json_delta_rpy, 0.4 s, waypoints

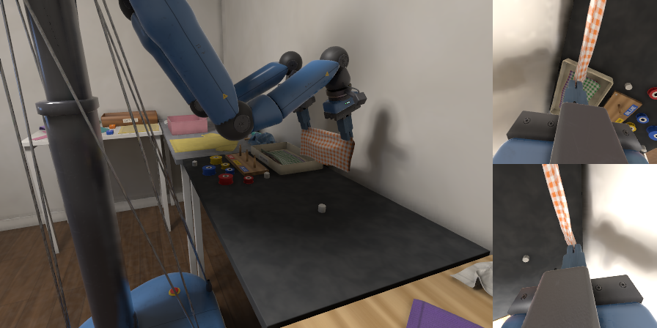R 625 -163 957, 34 5 -94, 93 13 34, 2. L 597 28 955, 34 5 -94, -93 -14 -34, 2. Base. Camera 63 -845 1151, 31 89 -32, 94 -34 -1

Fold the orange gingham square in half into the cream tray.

{"right": {"position": {"x": -0.2, "y": 49.5, "z": 1.5}, "rotation": {"roll": 0.1, "pitch": 0.1, "yaw": 1.1}, "grip": 0.04}, "left": {"position": {"x": 14.7, "y": 50.7, "z": 2.4}, "rotation": {"roll": 0.0, "pitch": -0.1, "yaw": 0.8}, "grip": 0.00}, "base": {"forward": 0.0, "left": 0.2, "turn_left": 0.0}}
